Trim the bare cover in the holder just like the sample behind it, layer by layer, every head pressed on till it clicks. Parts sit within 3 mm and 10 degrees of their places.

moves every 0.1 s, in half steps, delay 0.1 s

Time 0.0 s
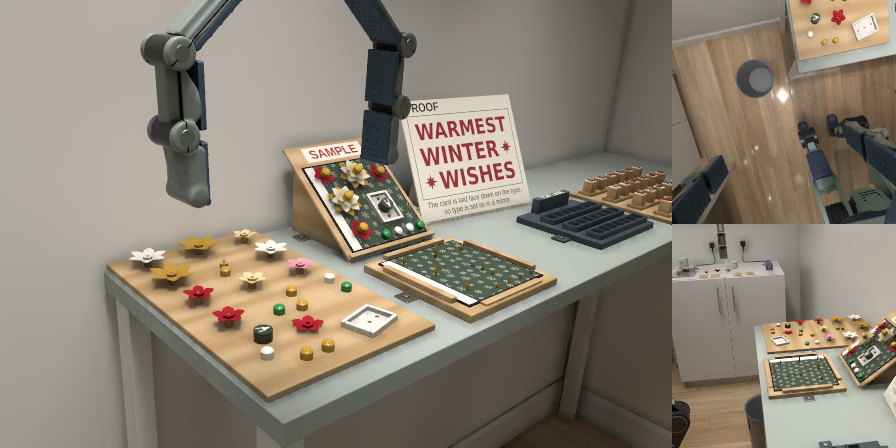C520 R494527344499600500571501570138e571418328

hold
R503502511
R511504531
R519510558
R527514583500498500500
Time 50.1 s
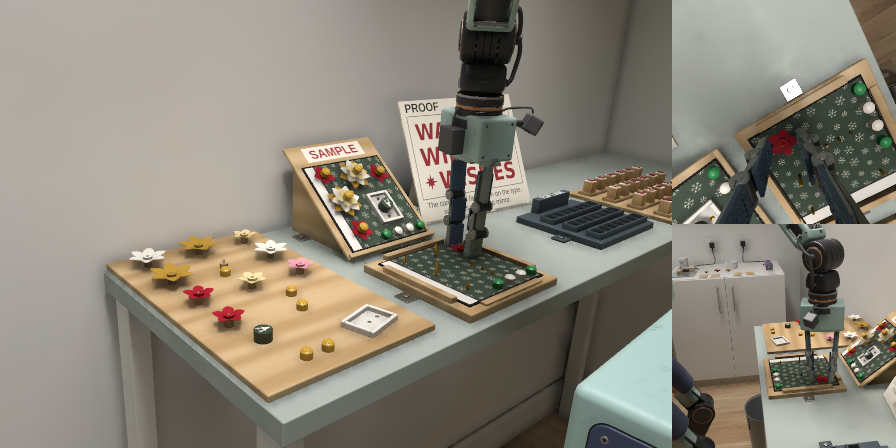C520 R549582470499600501542501409033e542458401

hold
hold
hold
R500488500
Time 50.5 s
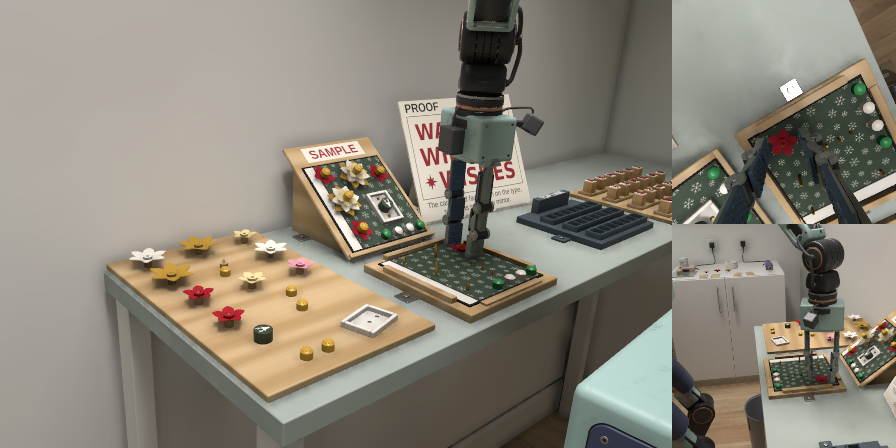C520 R549582470499600501542501409040e542458401

R499472498500500500514
R486460480500496500500
R468460453500492500500
R452468428500484500500
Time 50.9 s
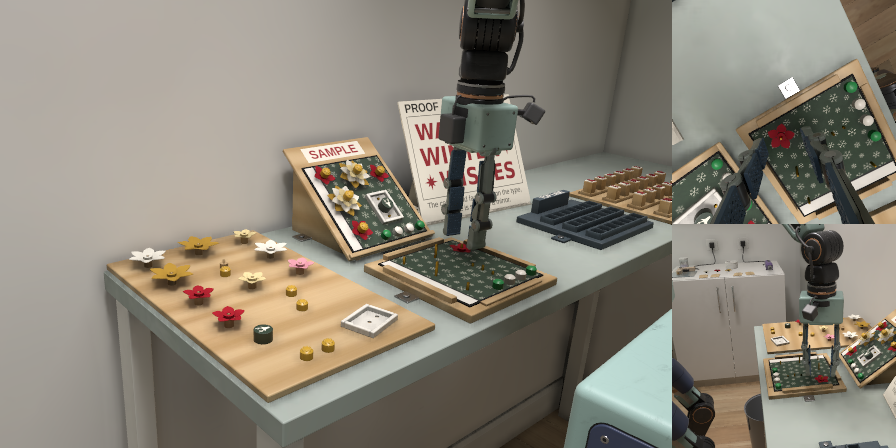C520 R548576468499600501543501410052e541454398

R443478414500478500500
R437486404498474500500
R435492404498474500500
R435498406498474500500
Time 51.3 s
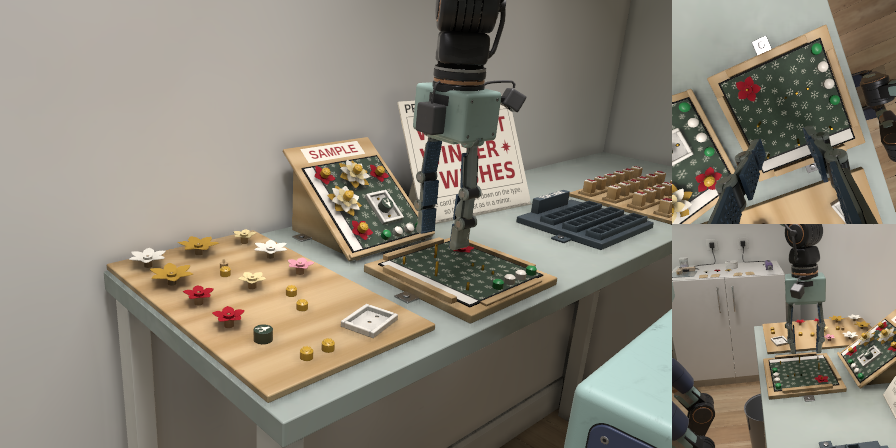C520 R536571450499600501556502417054e537442385

R437504404498474500500
R437510406498474500500
R441514411498476500500
R450518426498478500500
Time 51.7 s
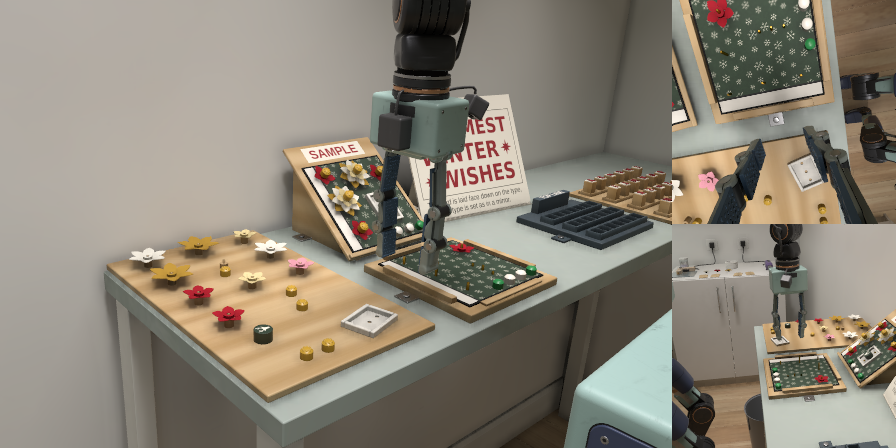C520 R522572429499600501572501430054e533435373

R459522441500478500500
R473524460500484502500
R485522476498490501500
R498514493
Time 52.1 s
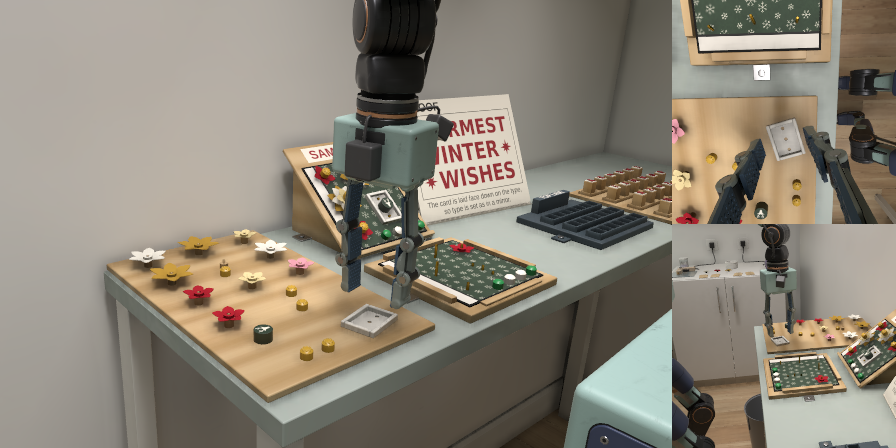C520 R513576416499600501582502442054e530434368

R499506498498498500500
hold
R500500500
hold
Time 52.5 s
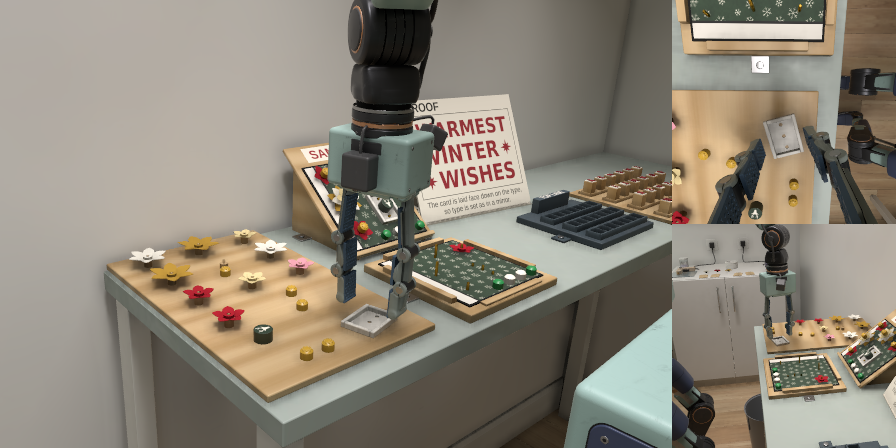C520 R512578415499600500583501444054e529435369

R500506502
R500514502
R500518500
R500518500
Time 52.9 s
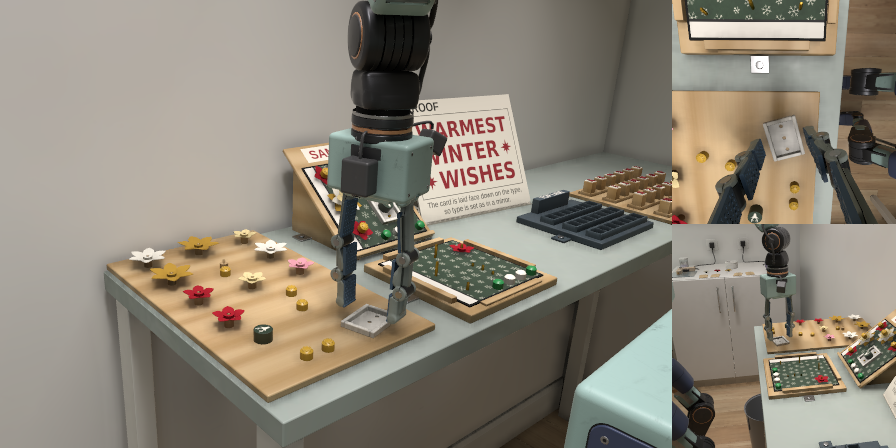C520 R512580415499600500583501444054e529436370

R500512500
R500508500
hold
R500502500
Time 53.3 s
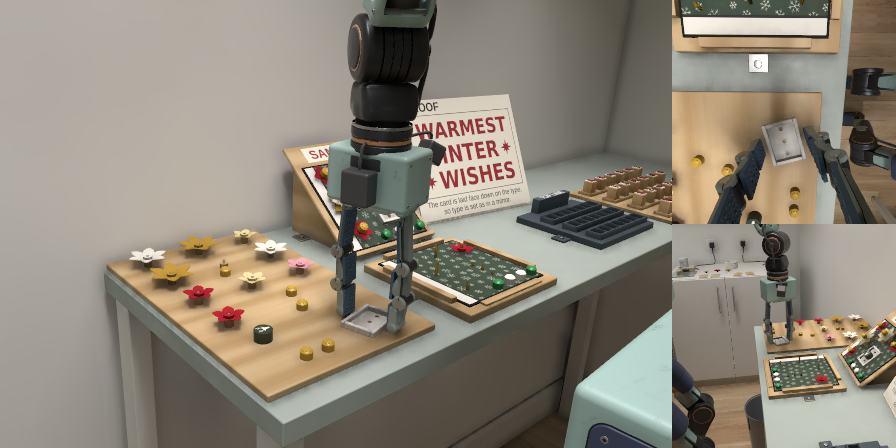C520 R512583415499600500583501444054e528438372

R500502500500500500484
hold
R500500500
hold
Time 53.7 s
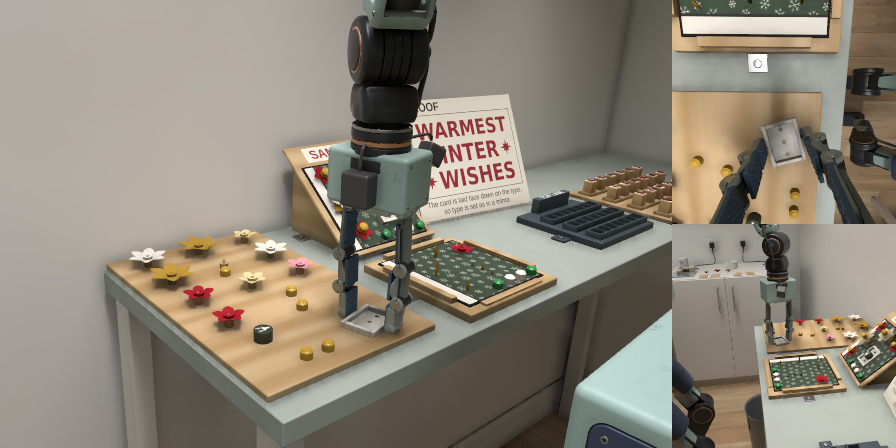C520 R512583415499600500583501444044e528438372

hold
hold
R500500500500500500494
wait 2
R500484500
R503466503
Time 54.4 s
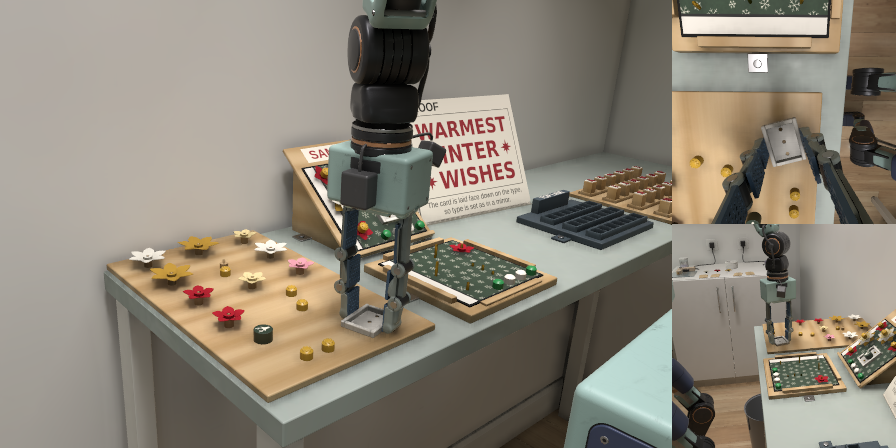C520 R512583415499600500583501444043e528438372

R515454514500488500500
R532448530500472500500
R553456552500456500500
R568470566500444500500
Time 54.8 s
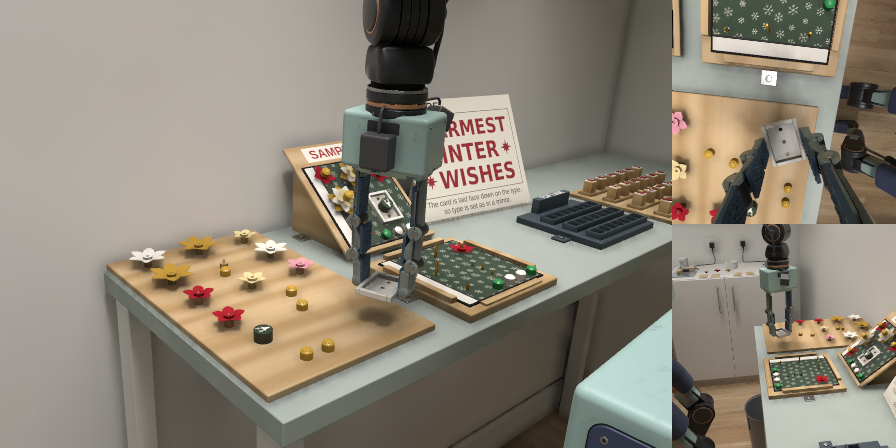C520 R517572419499600500590501456043e533433369

R578484575500438500500
R580490575500438500500
R580498575500438500500
R578506575500438500500
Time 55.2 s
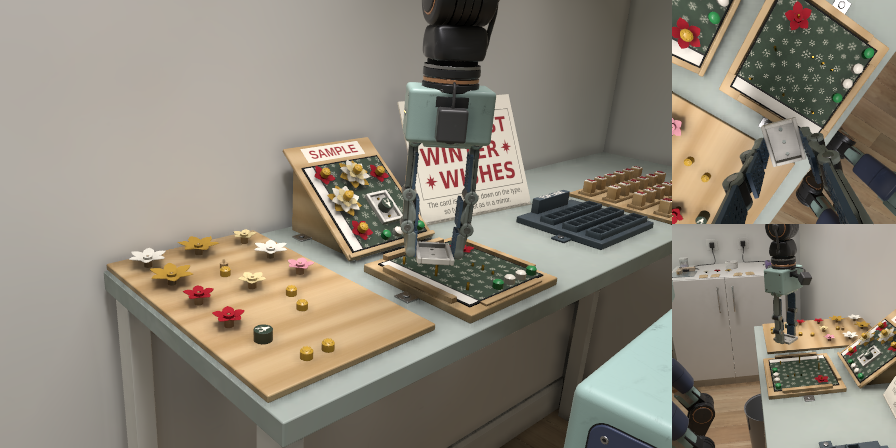C520 R534569436499600500600501501043e545433378

R575514572502438500500
R567522564502440500500
R550530547502444499500
R533536533502452499500
